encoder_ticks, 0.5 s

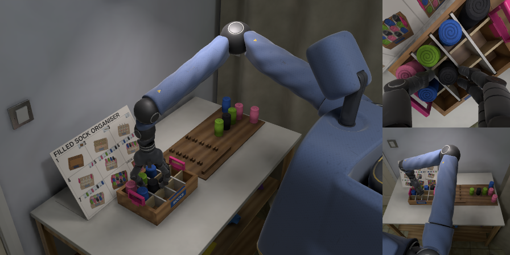R joints 107 -2 -115 95 -67 15 -52, 682 186 873, 0 -5 -100, -54 -84 4, 52, tips 0 -38 176, 15 37 178, -15 37 178. Torso joints 647. Base. Camera -331 873 1960, 62 -55 -56, -66 -75 0
3268,2029,744,3131,1287,2216,1462,52,0,-38,176,15,37,178,-15,37,178,647,0,0,2048

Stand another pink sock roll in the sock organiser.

3276,2031,751,3134,1281,2223,1462,54,0,-39,176,15,38,178,-15,38,177,647,0,0,2048
